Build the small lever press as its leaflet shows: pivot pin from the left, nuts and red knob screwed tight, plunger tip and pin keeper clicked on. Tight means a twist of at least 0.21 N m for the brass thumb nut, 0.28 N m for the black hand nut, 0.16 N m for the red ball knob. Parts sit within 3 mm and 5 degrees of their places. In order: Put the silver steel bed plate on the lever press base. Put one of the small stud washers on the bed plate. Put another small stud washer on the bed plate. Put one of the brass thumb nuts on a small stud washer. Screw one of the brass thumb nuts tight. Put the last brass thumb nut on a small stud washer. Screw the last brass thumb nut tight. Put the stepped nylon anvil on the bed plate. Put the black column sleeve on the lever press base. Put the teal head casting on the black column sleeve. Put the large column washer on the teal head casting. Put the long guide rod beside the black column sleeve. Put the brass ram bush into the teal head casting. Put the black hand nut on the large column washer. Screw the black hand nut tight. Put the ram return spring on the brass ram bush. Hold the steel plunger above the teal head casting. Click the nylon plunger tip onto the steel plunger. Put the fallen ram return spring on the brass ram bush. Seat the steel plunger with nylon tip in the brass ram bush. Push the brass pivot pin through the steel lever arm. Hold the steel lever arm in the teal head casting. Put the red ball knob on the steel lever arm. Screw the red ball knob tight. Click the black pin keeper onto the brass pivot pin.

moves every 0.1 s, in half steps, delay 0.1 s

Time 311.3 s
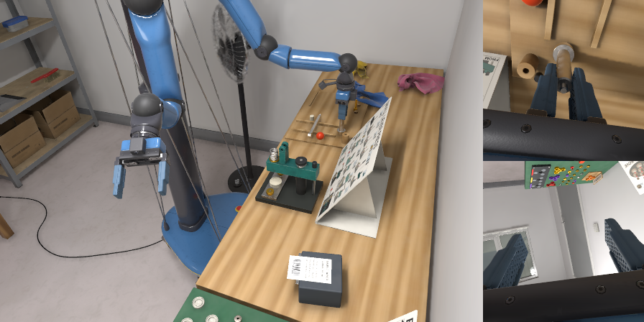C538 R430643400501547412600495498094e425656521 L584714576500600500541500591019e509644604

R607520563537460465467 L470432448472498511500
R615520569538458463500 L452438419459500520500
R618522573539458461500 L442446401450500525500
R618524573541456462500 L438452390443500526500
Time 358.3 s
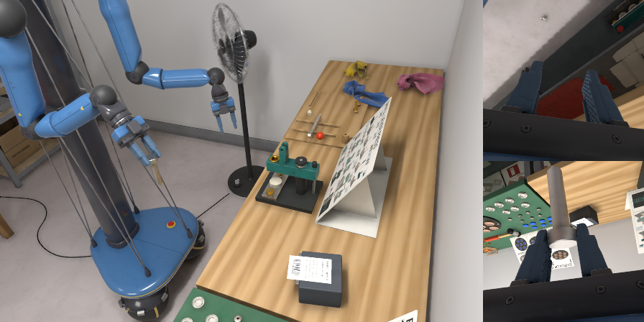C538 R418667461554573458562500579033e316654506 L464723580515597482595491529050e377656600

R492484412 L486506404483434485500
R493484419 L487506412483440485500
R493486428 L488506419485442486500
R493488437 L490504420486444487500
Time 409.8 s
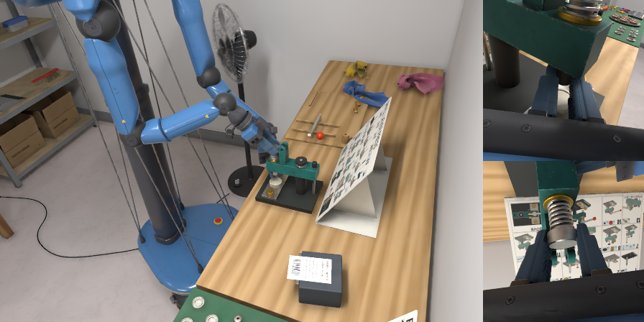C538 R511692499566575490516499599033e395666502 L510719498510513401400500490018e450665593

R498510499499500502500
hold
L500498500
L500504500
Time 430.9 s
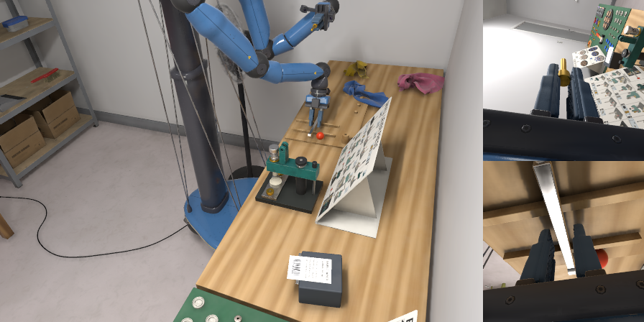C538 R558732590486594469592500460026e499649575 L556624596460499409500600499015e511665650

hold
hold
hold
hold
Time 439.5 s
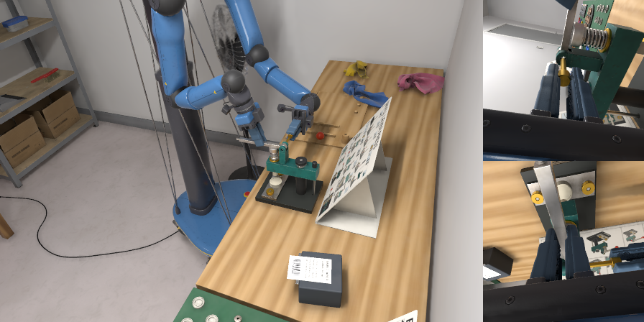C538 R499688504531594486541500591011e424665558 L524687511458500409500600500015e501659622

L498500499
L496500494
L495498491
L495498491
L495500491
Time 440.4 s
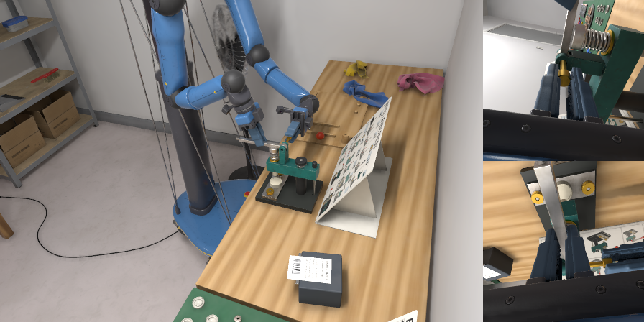C538 R499688504531594486541500591011e424665558 L523687507458500409500600500015e501659620

L496498489
L494500488
L496500489
L495500491
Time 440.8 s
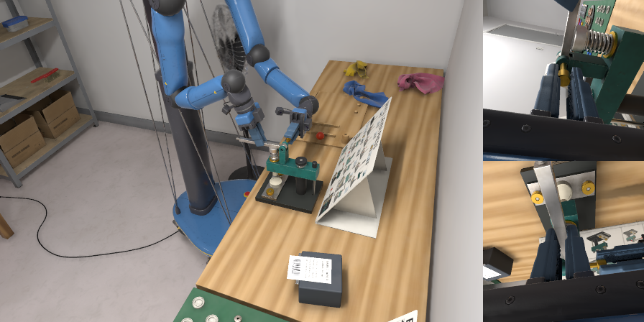C538 R499688504531594486541500591011e424665558 L522687505458500409500600500015e502658618

L497500492
R499498502 L497498492
L496498489
L496500489
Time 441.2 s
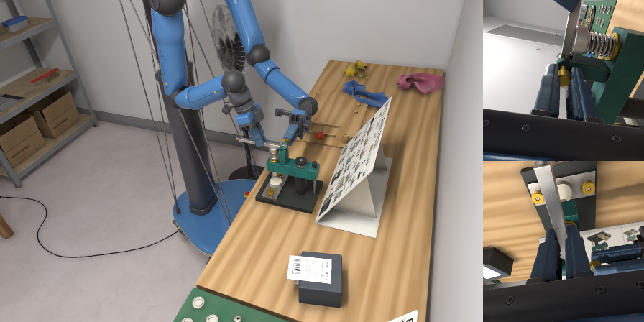C538 R499688504531594486541500591011e424665558 L521687503458500409500600500015e502657616

L496500489
R499498502500500500500 L495500491
L495498491
L497498492
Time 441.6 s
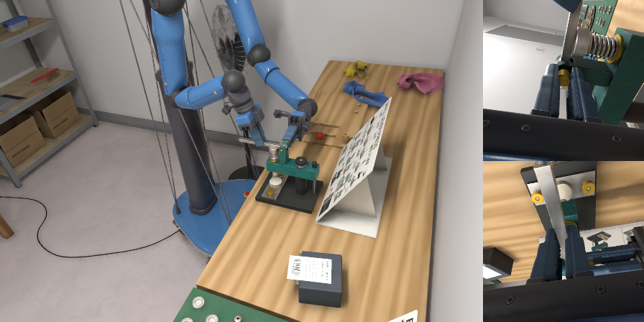C538 R499688504531594486541500591011e424665558 L520687501458500409500600500015e502657615

hold
hold
R498500499500500500537 L501500498498500499510
hold
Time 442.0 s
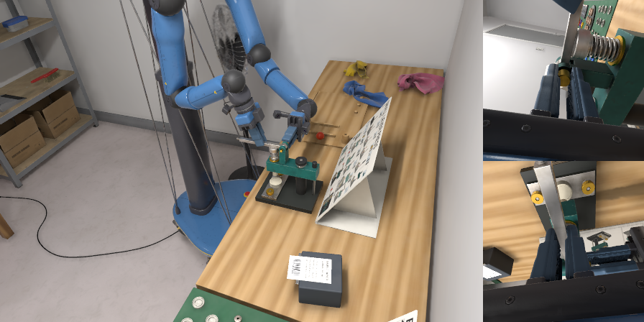C538 R499688504531594485541500591011e424665558 L519687500458500409500600500015e502656614

hold
hold
R499498502
hold
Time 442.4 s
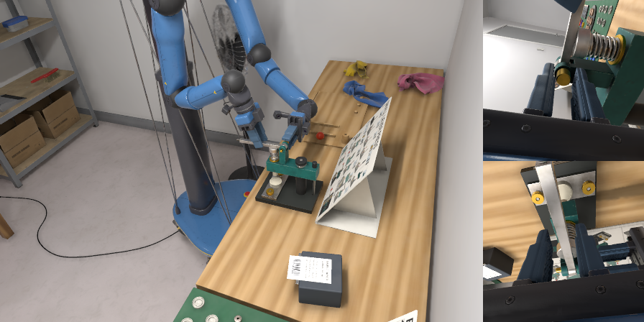C538 R499688504531594485541500591037e424665559 L520687500458499409500600499025e503656614

hold
hold
L503498508
L508498520
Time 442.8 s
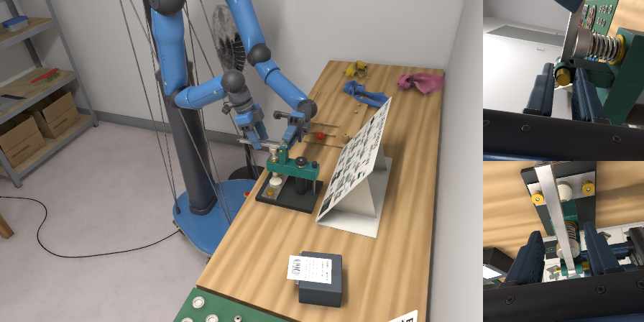C538 R499688504531594485541500591048e424665559 L520687500458499409500600499025e503656614

R504494502500502500500 L518498540503496499500
R507482508500506500500 L529498565509492495500
R517474519502512501500 L533494583515486492500
R529476532505520503500 L535488588520478485500
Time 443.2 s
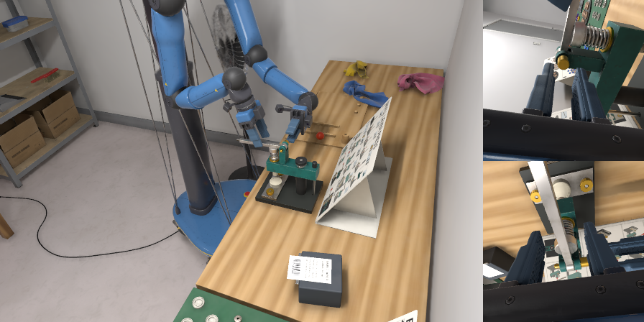C538 R500686505531594485544500590048e424665558 L524687511462505408503600504025e499660622

R537482542507528503500 L534486590524474483500
R553502557510538503500 L538484601529468481500
R565524567512546503500 L543484612535464477500
R569540573512550503500 L545482618538462476500
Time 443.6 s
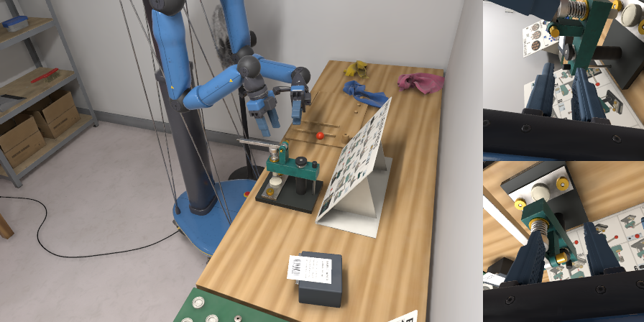C538 R510685516524596483565497576048e429666552 L532684533485529405513595527025e485665642

R571548574512550503500 L546480620538460476500
R571552574514550503500 L547478623538462476500
R568552575514550503500 L549478624538462476500
R568554575513550504500 L548480626538462476500
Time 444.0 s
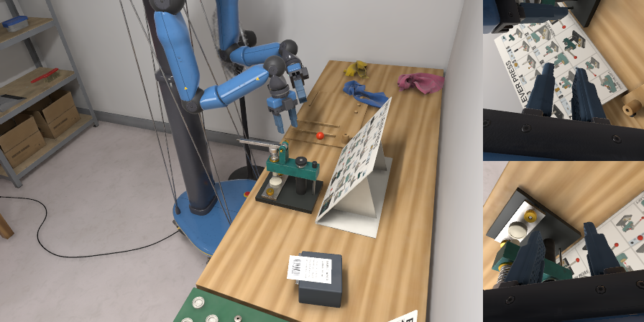C538 R526695533515598484589494545048e441666549 L542679560519555419516580558025e471665654

R571554574513550504500 L547478627539462474500
R571552574514550503500 L546476629539460474500
R570552576513550502500 L545476628538460476500
R570554576513548502500 L544476630538462476500
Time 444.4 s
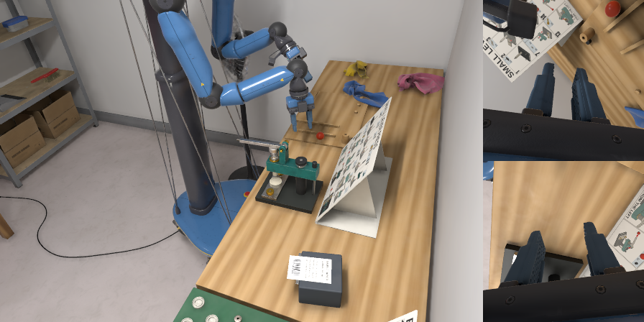C538 R541707550506599489600495507048e457663550 L552674589550568447508557581025e461663660

R569556573514548503500 L544474630541462475500
R567554568514546503500 L543472632541462475500
R560548560511542501500 L542470634541460475500
R544534546508530502500 L542468634541460475500
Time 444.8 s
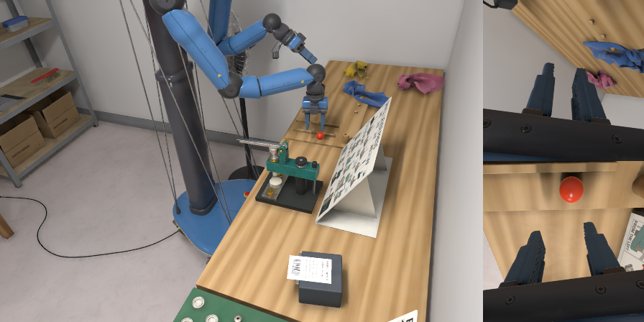C538 R555719566501600496596498472048e474657555 L561667618573567485490532594025e455661662

R528522529506520501500 L539466630540462477500
R515512514 L535468626538464476500
R505504503503502499500 L531470615535466477500
L523476586528474484500
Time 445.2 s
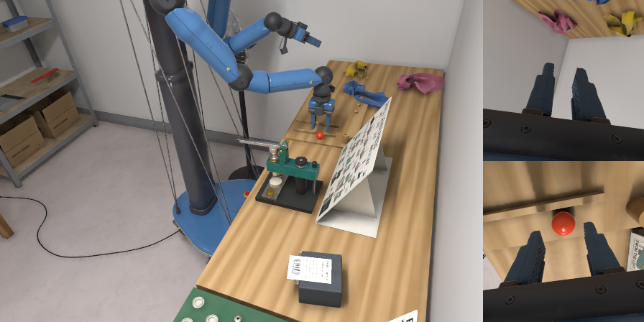C538 R561723572499600499592500460048e483652558 L568660647582552525467508594025e452661659

L518484555519482489500
L511494528
hold
L500502500502500501500
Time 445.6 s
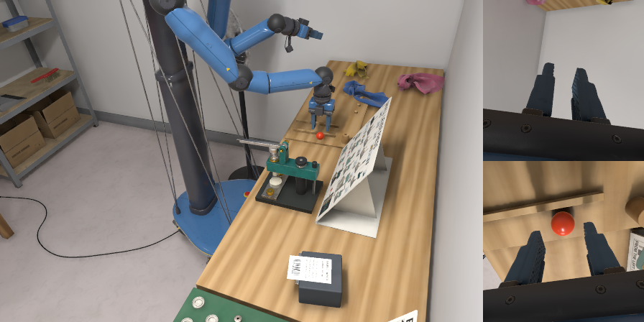C538 R561723571499600500592500460048e483652558 L571657657582543539457501590025e452661656

hold
R500502500
R498512499
R497526501501502498500
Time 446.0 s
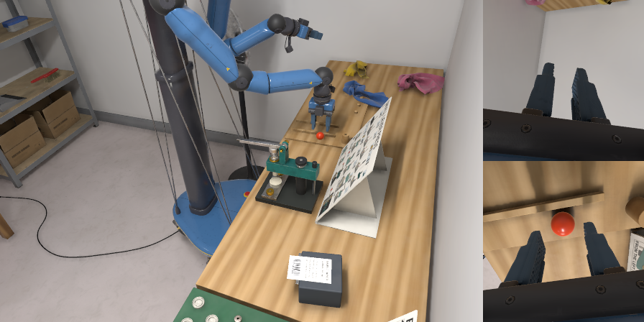C538 R561724571500600500592500460048e484652558 L571657657581543539457500590025e452661656

R499538502
R499544502
R500534500
R500520500
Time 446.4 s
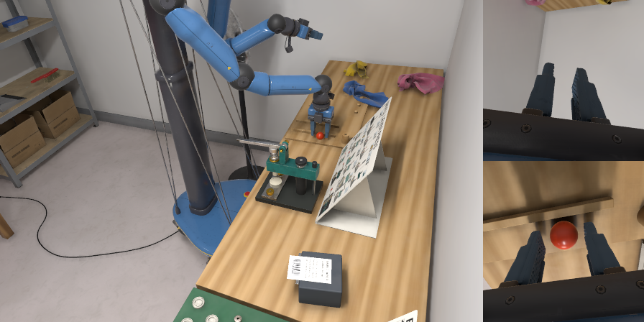C538 R560733572500600500591500459048e485651558 L571657657581543539457500590025e452661656

R500508500
hold
hold
R500500500500500500460
R500500500500500500460
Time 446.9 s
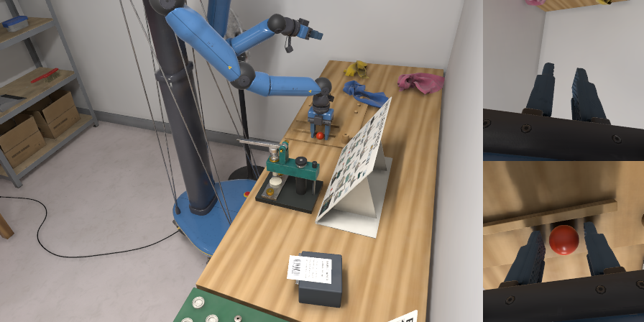C538 R560734572500600500591500459048e486650558 L571657657581543539457500590025e452661656

R500498500500500500460
R500498500500500500460
R500500500500500500467
hold
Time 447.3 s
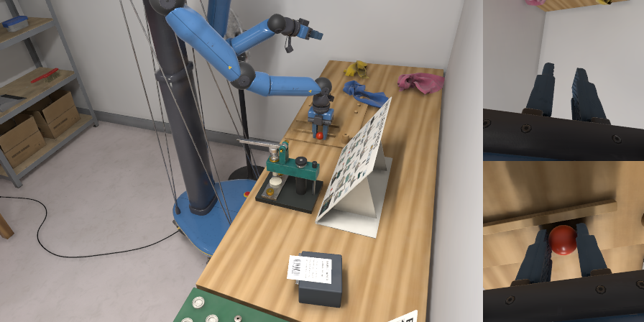C538 R561734572500600500591500459032e486650558 L571657657581543539457500590025e452661656

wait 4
R500490500
R500480500
R500472500
R502468501
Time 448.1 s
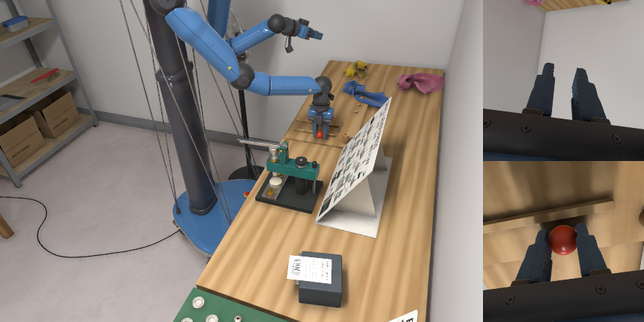C538 R561732572500600500591500459032e485651558 L571657657581543539457500590025e452661656

R502470501 L500498500
R500478500
R500490500
hold
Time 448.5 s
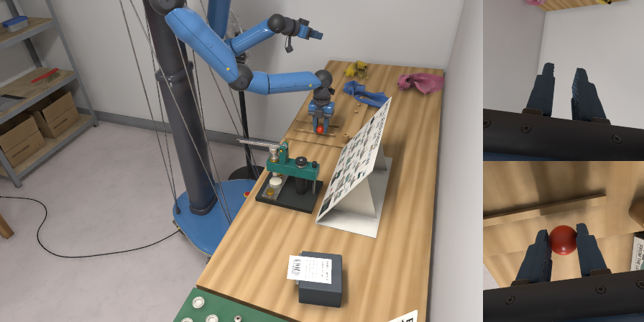C538 R561726572500600500591500459032e483652558 L571657657581543539457500590025e452661656

hold
B498498500
B494493500
R498498499 B489486500
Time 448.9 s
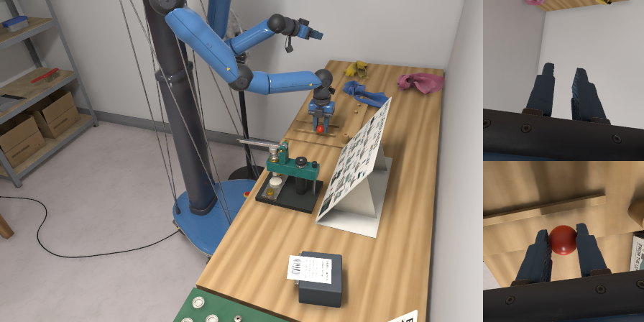C538 R561726572500600500591500459032e483651558 L571657657581543539457500590025e452661656

B484478500
B479472500
B475467500
B472464500
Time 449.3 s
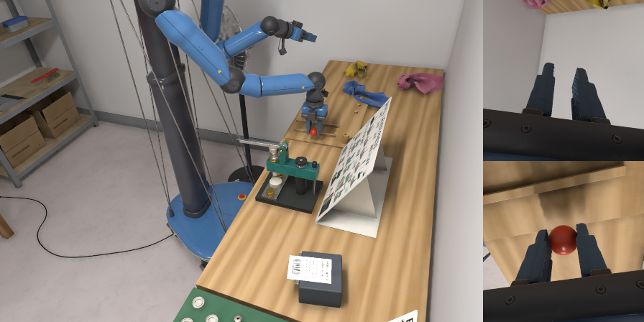C538 R551726567500600500591500459032e474651552 L562658652581543539457500590025e442661650

B470461500
B469460500
B470461500
B472463500
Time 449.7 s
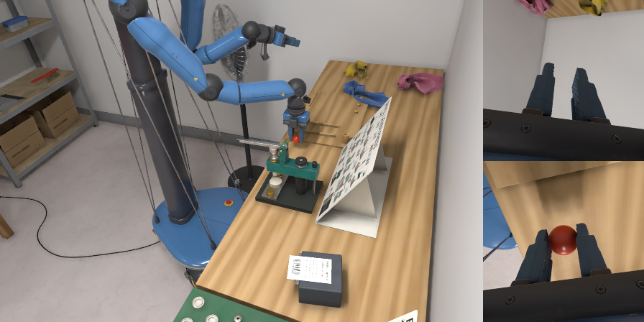C538 R532726556500600500591500459032e454651542 L542657642581543539457500590025e423661640

B474466501
B477471501
B482477500
B487483500
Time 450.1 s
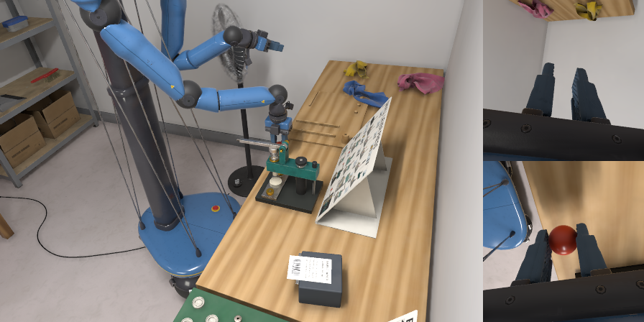C538 R515726547500600501591500459032e438651533 L525657632581543539457500590025e406661631

R504502502499500502500 B493490500
R504502502
hold
hold
